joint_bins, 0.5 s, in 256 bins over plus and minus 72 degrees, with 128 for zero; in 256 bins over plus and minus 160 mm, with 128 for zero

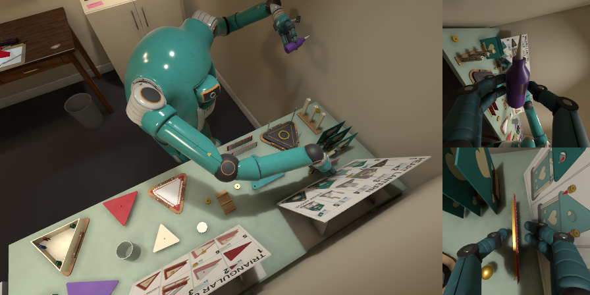R joints 74 27 -51 57 67 -54 80, 679 -31 31, 40 42 -81, 72 -69 0, 26, tips 0 -22 146, 12 21 147, -12 21 147. L joints -4 58 40 121 -62 60 -50, 398 340 301, 63 -74 -24, 2 -29 96, 31, tips 0 25 145, 12 -22 147, -12 -23 147. Torso joints 465. Base. Camera 473 -588 886, -24 48 -85, 92 38 -5

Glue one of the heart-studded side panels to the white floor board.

128 128 128 128 128 128 128 20 128 136 128 128 121 128 128 122 128 128 128 128 128 128 128 128 32 128 128 128 128 128 128 128 128 128 128 128 128 128
